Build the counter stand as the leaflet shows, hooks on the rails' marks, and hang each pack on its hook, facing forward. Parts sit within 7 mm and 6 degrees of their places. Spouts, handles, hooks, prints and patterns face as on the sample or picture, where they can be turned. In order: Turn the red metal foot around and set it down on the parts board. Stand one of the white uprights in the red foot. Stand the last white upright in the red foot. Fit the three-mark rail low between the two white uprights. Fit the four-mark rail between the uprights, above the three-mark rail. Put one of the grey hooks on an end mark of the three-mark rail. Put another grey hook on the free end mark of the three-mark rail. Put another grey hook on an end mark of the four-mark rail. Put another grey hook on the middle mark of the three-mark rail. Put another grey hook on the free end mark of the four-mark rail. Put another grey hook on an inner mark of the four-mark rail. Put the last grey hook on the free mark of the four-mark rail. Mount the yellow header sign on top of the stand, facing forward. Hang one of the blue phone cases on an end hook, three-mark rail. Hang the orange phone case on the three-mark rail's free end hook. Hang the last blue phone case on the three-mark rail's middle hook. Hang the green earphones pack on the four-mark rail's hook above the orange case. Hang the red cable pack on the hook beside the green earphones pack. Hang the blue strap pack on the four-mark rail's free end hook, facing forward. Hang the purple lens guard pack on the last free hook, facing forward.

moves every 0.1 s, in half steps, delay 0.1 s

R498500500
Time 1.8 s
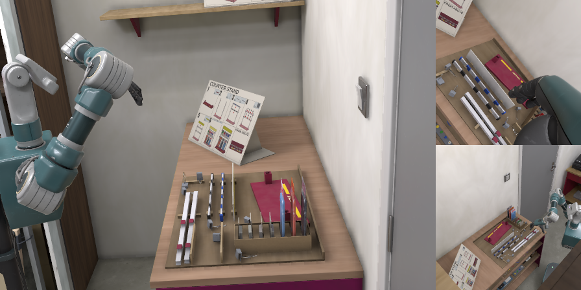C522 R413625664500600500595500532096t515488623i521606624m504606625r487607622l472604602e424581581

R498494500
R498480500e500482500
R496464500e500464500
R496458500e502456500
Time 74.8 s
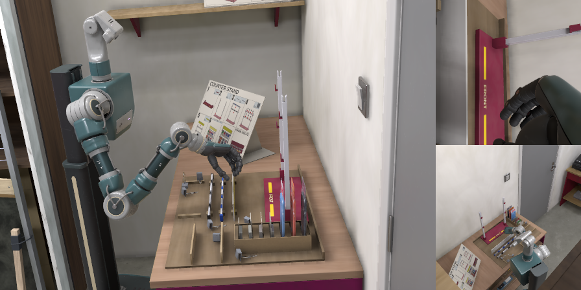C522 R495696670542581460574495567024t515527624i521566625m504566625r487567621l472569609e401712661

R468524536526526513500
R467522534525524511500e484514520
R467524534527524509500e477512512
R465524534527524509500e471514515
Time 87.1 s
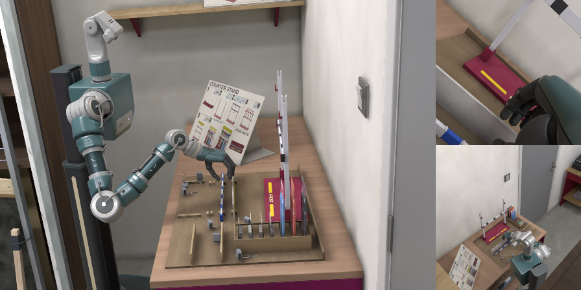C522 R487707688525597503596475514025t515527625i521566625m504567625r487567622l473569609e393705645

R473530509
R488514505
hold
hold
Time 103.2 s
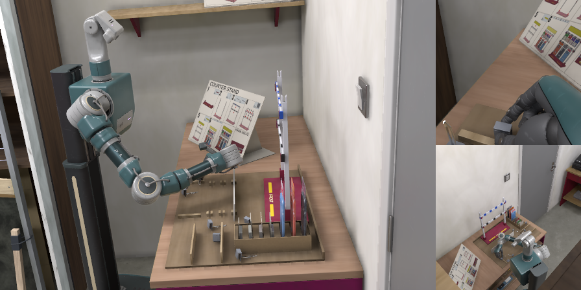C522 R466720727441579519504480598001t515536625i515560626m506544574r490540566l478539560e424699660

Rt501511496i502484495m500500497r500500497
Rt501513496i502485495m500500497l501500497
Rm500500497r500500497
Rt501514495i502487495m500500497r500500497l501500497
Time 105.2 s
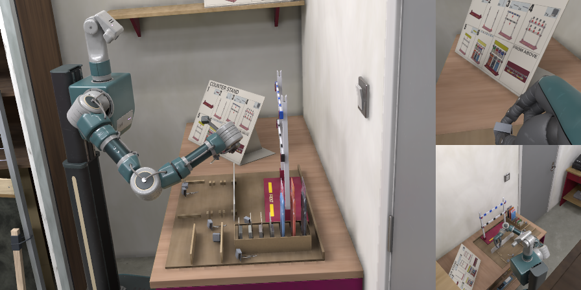C522 R485695718455580539549486586001t515536624i516557625m507545563r490542556l478542551e426690651

R542462477498538498500
R542462479500538498500
R544462479500538500500
R544462477498538500500
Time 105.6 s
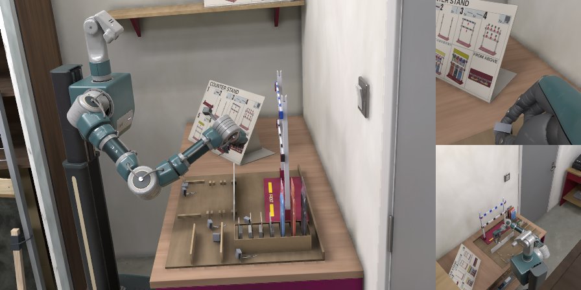C522 R495687713467581549571486569001t515536624i516557625m507545563r490542556l478542551e426687647

R544460477498538500500
R542460479500538500500
R542462481500538500500
R542462479498538500500t503514496r500501500
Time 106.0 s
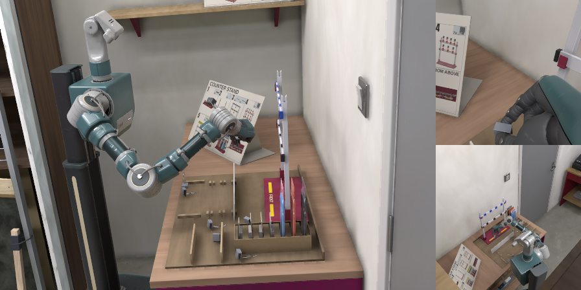C522 R505679709482581556587487548001t515536624i516557625m507545563r490542556l478542551e426684645

R542462479498538500500
R542462481498538500500
R542462481500538500500
R542462481500538500500
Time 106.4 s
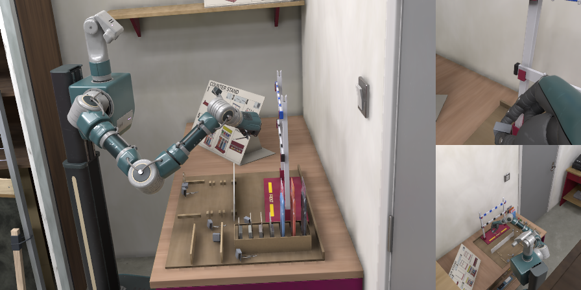C522 R515671704497581558597488522001t515536625i516557625m507545563r490543556l478542551e429679643

R544462481500538500500
R554464482498536500500
R563470485498532500500
R559480492498520500500
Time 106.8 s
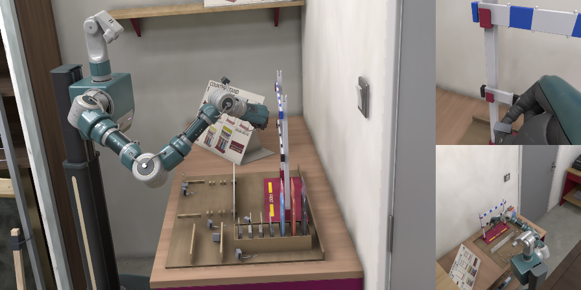C522 R526663699513581557599488496001t515536625i516557625m507545563r490543556l478542551e433674645

R546492497
R524498499500502500500
hold
hold
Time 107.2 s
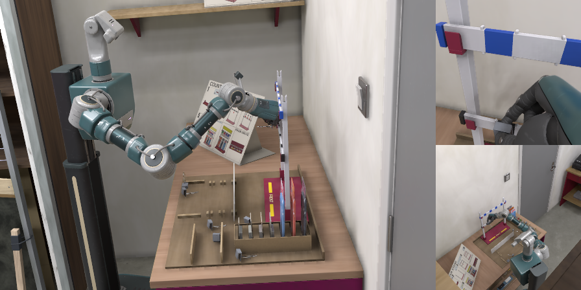C522 R536661698517582555598488487001t515536625i516557625m507545563r490543556l478542551e439670649

hold
R504498502502498502500
R510498501506494503500
R514498501509492505500
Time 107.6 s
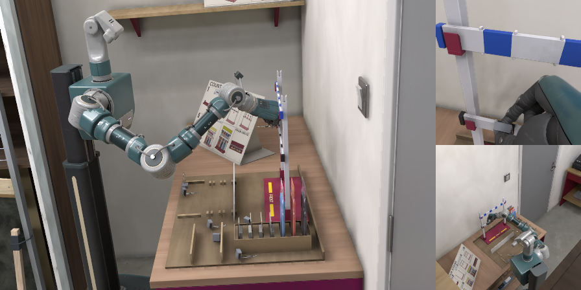C522 R536661698517581556599489487001t515536625i516557625m507545563r490543556l478542551e439670649

R516500502509494505500
R518500502507496505500
R518502502502498504500
R510508503
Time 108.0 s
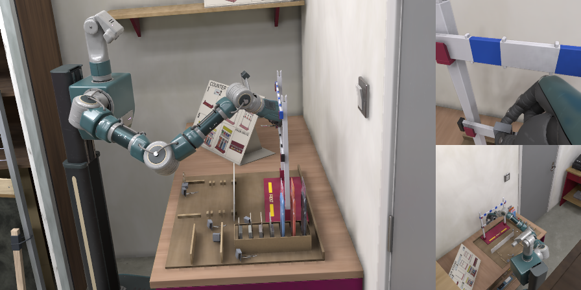C522 R540661697511579561599493491001t515536625i516557625m507545563r490543556l478542551e441668651

R502518504e498504498
R498524502500500498500
R496522500
R496514502500500498500
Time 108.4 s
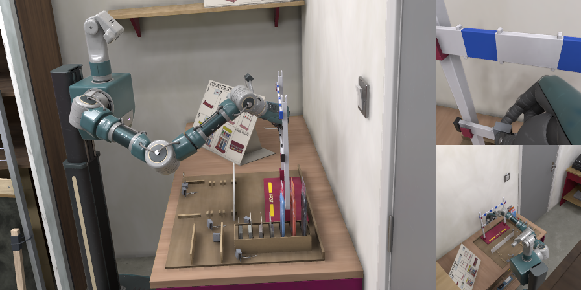C522 R541664697510579561599494491001t515536625i516557625m507545563r490543556l478542551e442668651

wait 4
Rt501507498i501494498
Rt499500500i500499500
Rt500499500i500501500
Rt500498500i500501500
Rt500498500i500502500
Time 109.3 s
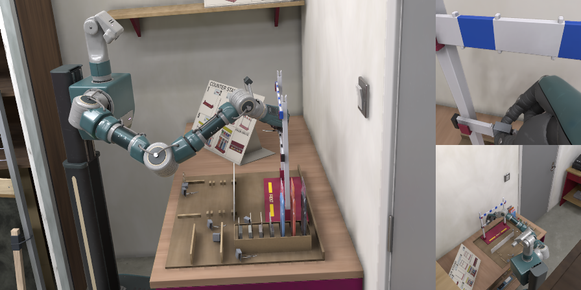C522 R541666697511578561599493491003t515534625i516559626m507545563r490543556l478542551e441669651

Rt500498500i499503500
Rt500494500i499506500m500499504r500498503l500499501
Rt500495500r500497504l501497503
Rm500499508r500498507l501498505
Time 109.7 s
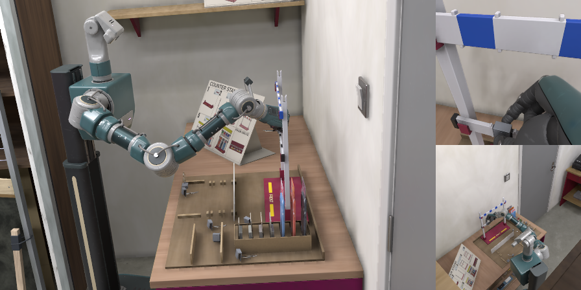C522 R541666697511579561599493491007t515531625i515562626m507545564r490543557l478541552e441670651

Rm500500505
Rm500501504r500500504l500500502
Rm500500502l500500502
R498496502500500496500t500501500m499500502r500500502
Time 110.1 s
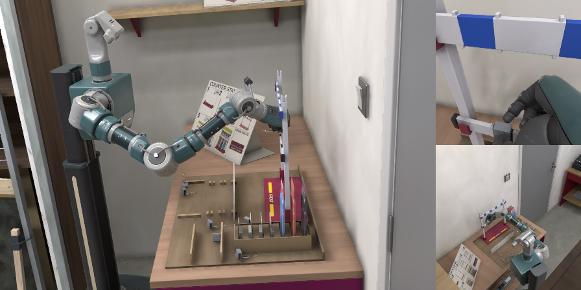C522 R541666697511579561599493491012t515528625i515566626m507544571r490540563l479539556e441670651

R496492502499500490500m499500502r500500502
R496488502498500482500m500500502l501500502
R494482503497500474500
R478478504499500472500
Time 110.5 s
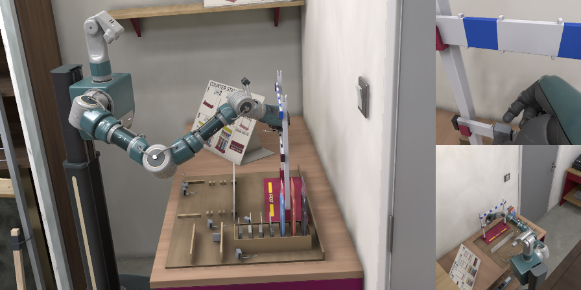C522 R541665697516578561599486491011t515528625i515566626m506544573r490540566l478539558e439671650

R448480505500500478500m500500501
R422492506497494488500t500504499i500496499
R409508512492484497500t500509498i501492498m500500499r500500498l500500499
R409522518488474501500t500503499i500497499m499500500r500500499l500501500
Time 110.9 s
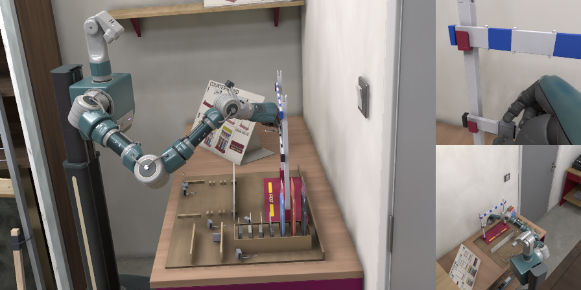C522 R532661698527575560595471493010t515529625i515565626m507544574r490540566l479539559e431678645

R414530521484468504500t500505499i500496499m500500499r500500499l500500499
R420534523482464504500t500497501i500502501m500500501r500500501l500500501
R422536522482464504500
R424536522484464504500
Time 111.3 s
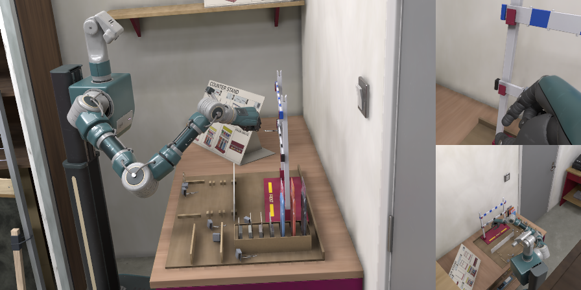C522 R514667701515582556595473515002t515535624i516560624m506544574r490540565l479539559e423681639

R424536522484464504500
R426534522484464502500
R430536522484466500500
R432536523484466498500
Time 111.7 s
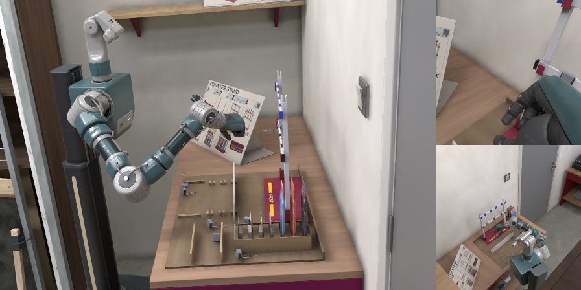C522 R498675704500588548588477542006t515532624i516562625m506544574r490540566l478539560e417682635

R434534523484466498500
R436534523483466496500
R438534521483466496500
R442536520483466494500
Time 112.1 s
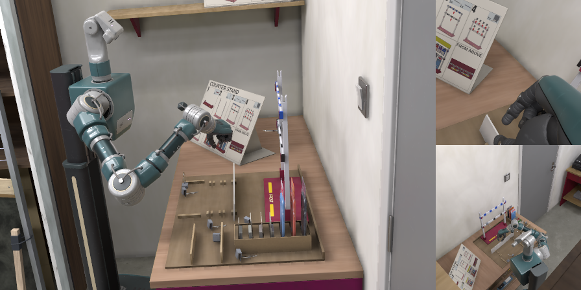C522 R484683708492593536575482564006t515532624i516562625m506544574r490540566l478539560e413684633

R442536522485466494500
R444536524485466494500
R446536522485466492500
R448536522487466491500
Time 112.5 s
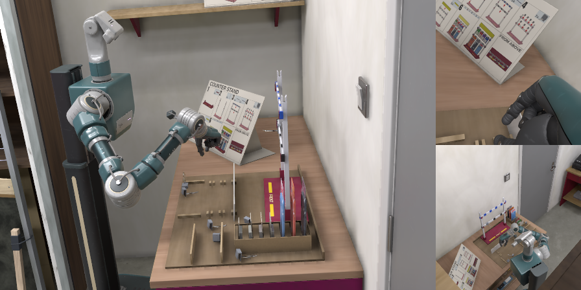C522 R471690711489597523556486582006t515532624i516562625m506544574r490540566l478539560e410685633

R450536521487466489500
R452534521487466489500
R454534519489466489500
R456534519491466489500
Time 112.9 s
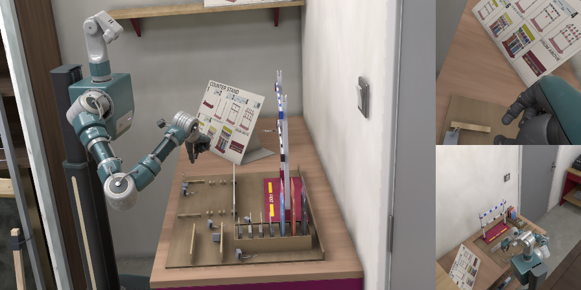C522 R461698715492599512533492594006t515532624i516562625m506544574r490540566l478539560e409687633

R458534519491468489500
R466530518491472489500
R473522515493480493500
R483512510496488496500
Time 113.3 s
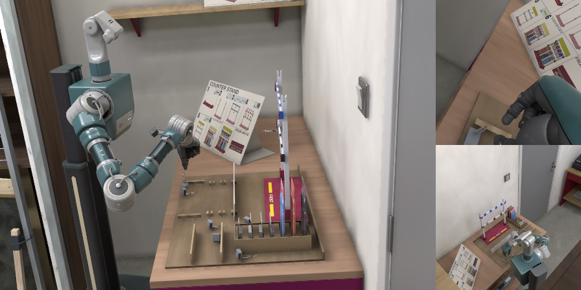C522 R453705718498600504510496599006t515532624i516562625m506544574r490540566l478539560e407689634

hold
R498500502
hold
hold
R496512504500498498500
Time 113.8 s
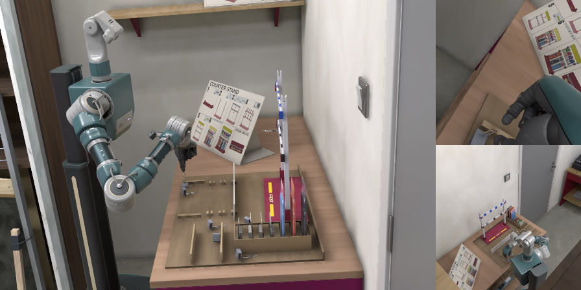C522 R451706718500600502505498600006t515532624i516562625m506544574r490540566l478539560e407689634

R495524507
R495534509498498496500
R497536506
R497534506
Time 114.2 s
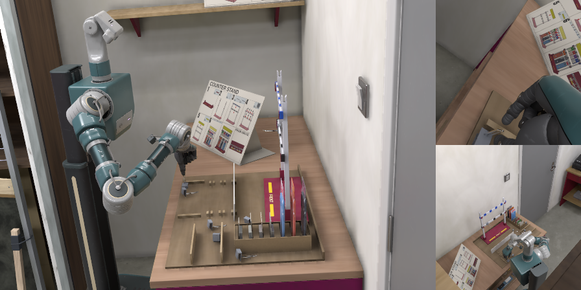C522 R450712719502600501503499600006t515532624i516562625m506544574r490540566l478539560e406691635

R498528502
R500518502
hold
hold
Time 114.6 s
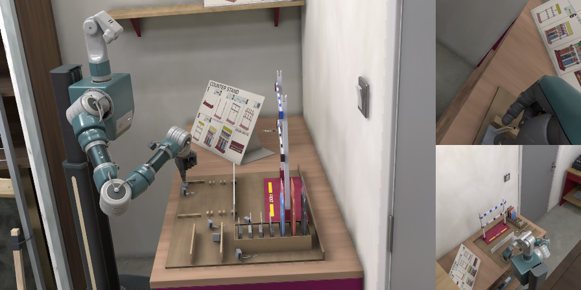C522 R450717719502600501503499600006t515532624i516562625m506544574r490540566l478539560e403693635

Rt500503500i500498500
R498498502t500506500i500496500
Ri500496500
Rt500505500i500495500
Rt500505500i501495500
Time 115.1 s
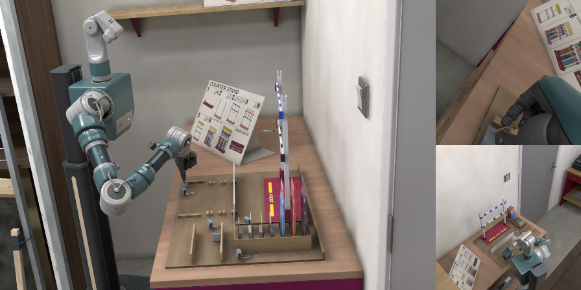C522 R450717719502600501503499600000t515537625i516558625m506544574r490540566l478539560e403693635

Rt500505500i501495500
Rt500504500i501495500
Rt500504499i500497499
Rt501508497i501493497m500500498r500500498l500500498
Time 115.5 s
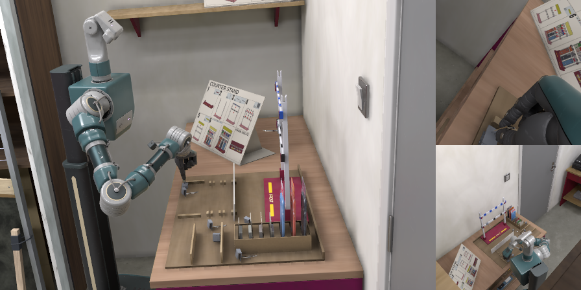C522 R450717719502600501503499600000t515540625i516555626m506544574r490540566l478539560e403693635

Rt501512495i502489495m500500497r500500497l501500497
Rt501513495i502491496m500500497
R498498502i501493496m500500497r500500497l501501497
R498482502m500500497r500500497
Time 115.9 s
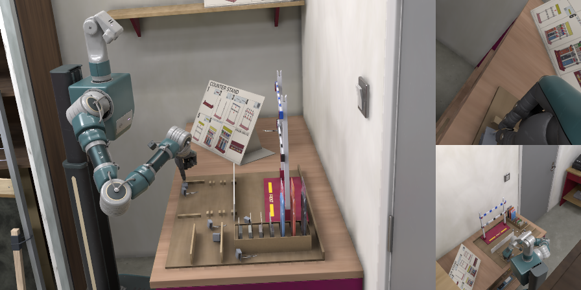C522 R450717719502600501503499600000t515539625i517551625m506544571r490540563l479539557e403693635

R498462502m500500497l500500498
R500440502498498500500t502511496i502490496m500500497r500500497l500500498
R506426497496496500500
R517432486488488499500i502489496m500500497r500501497l500501498
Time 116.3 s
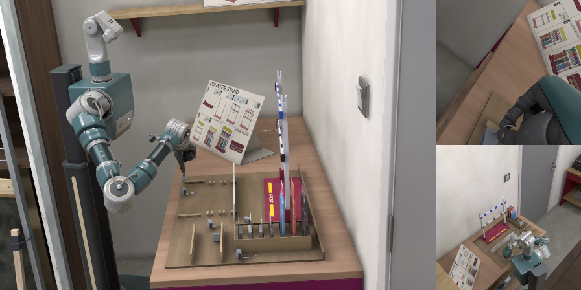C522 R451708719502600501502499600000t515542624i516554625m506544568r490540560l479540554e406690635

R527450473478478498500
R535466466474474497500m500500497r500501498l500501498
R537474466472474497500
R535476466471474495500
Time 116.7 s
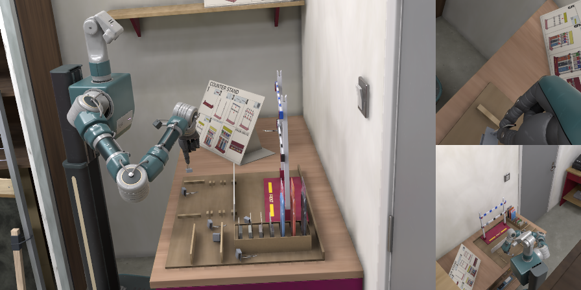C522 R457698713505599486488514598000t515542624i517554625m507544565r490541557l478541552e419682636

R535476466473474495500m500501498r499501499l500501499
R535478466473474493500e536438496
R535478466473474493500e533418486
R534478464473474491500e526410483
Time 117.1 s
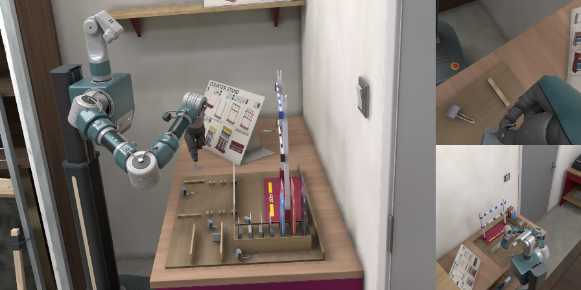C522 R465693704513594469471534590000t515542624i517554625m507545562r490542556l478542551e428671637

R534480464475474489500e521418488
R534478464474474487500e515430492
R532478464474474487500e509432491
R532478464476474486500e503446492
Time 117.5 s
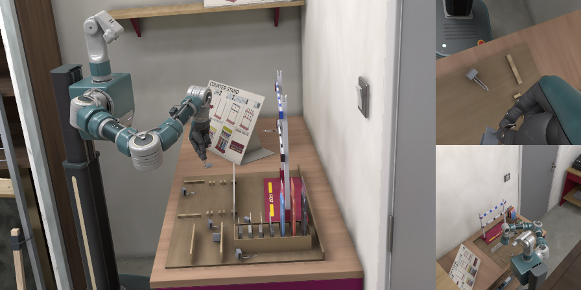C522 R473688696528586456459552575000t515542624i517554625m507545562r490542556l478542551e432654634

R534480462476474484500t503509497r500501500
R532480462478474484500
R532480464478474482500
R532480462478474482500
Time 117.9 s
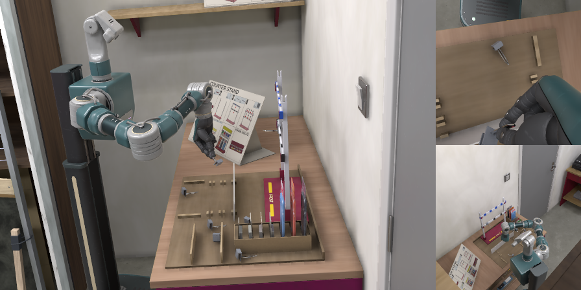C522 R481684687545574450453567557000t516542624i517554625m507545562r490543556l478542551e433646633

R532478462480474480500
R532478460482476480500
R532480460482476478500
R534480460482474478500
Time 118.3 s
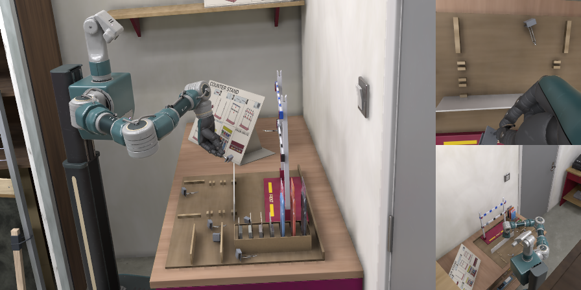C522 R489679679564559451454580538000t516542624i517554625m507545562r490543556l478542551e430642630

R534480460484474478500
R534480460486474477500
R532480460485474475500
R534480460487474475500
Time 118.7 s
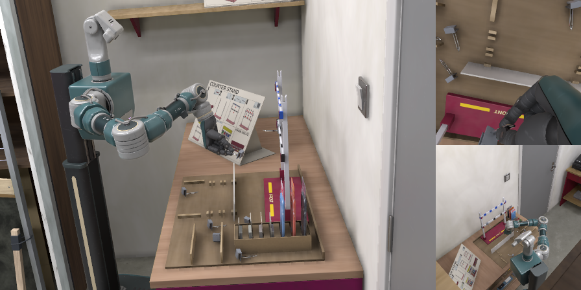C522 R497675670581542459463591521000t516542624i517554625m507545562r490543556l478542551e424641625

R534480458489474475500
R534480458489474473500
R534480458491474473500
R534480458491474473500
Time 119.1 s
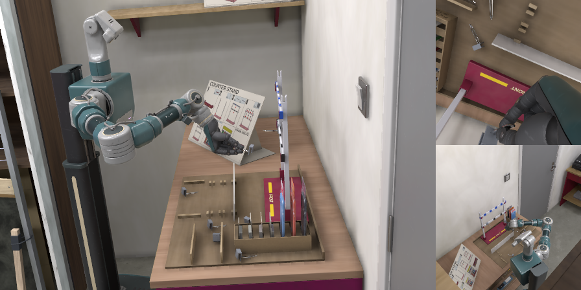C522 R505670661593524473478597508000t516542624i517554625m507545562r490543556l478542551e414641619

R538480456493474473500
R548482459493474475500
R558484464494478479500
R558488478497486486500
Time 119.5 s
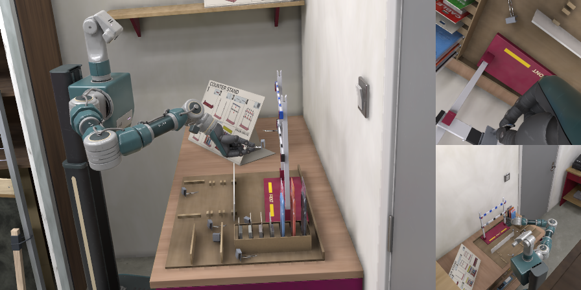C522 R515666653599505490495600500000t516542624i517554625m507545562r490543556l478542551e405643615

R545496491499494494500
R524498499
R506498503
R498498502500500498500
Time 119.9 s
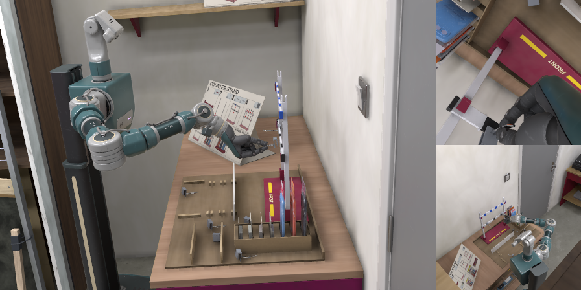C522 R523665651600501494499600499000t516542624i517554625m507545562r490543556l478542551e407644616

hold
hold
R500496504501500506500
R502492504503500514500
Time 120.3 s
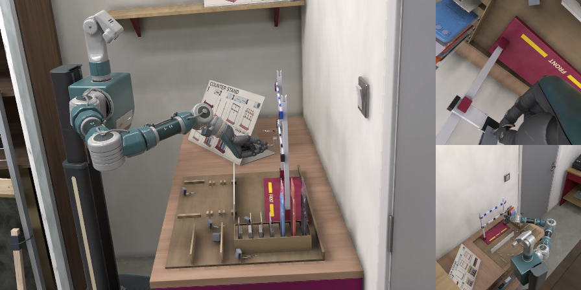C522 R523665651600500495500600500000t516542624i517554625m507545562r490543556l478542551e407644616

R504488504507500523500
R506486503509500529500
R509484505509500531500
R509486505509500529500
